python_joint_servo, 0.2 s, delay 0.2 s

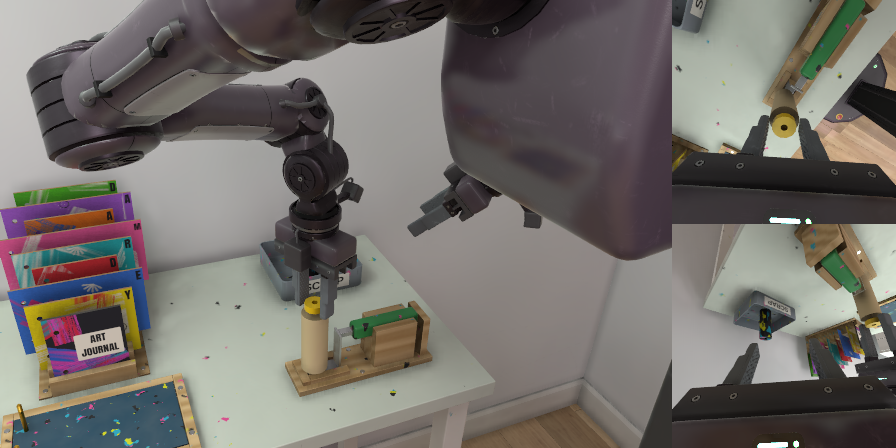R joints 71 61 -124 116 6 -24 -107, 448 -129 1010, 56 45 -70, -63 78 0, 64. L joints 57 27 -88 88 -74 -29 77, 409 83 940, 0 0 -100, -94 -35 0, 38. Torso joints 945. Base. Camera -221 408 1458, 76 -43 -48, -48 -88 3
right.servo_j([1.241, 1.067, -2.163, 2.025, 0.106, -0.422, -1.875])
right.gripper.move(0.064)
left.servo_j([0.987, 0.470, -1.540, 1.538, -1.293, -0.506, 1.347])
left.gripper.move(0.038)
torso.move(0.945)
base.move(0.000, 0.000, 0.000)

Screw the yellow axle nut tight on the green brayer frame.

right.servo_j([1.243, 1.069, -2.163, 2.028, 0.103, -0.423, -1.875])
left.servo_j([0.978, 0.469, -1.523, 1.538, -1.303, -0.513, 2.194])
torso.move(0.944)
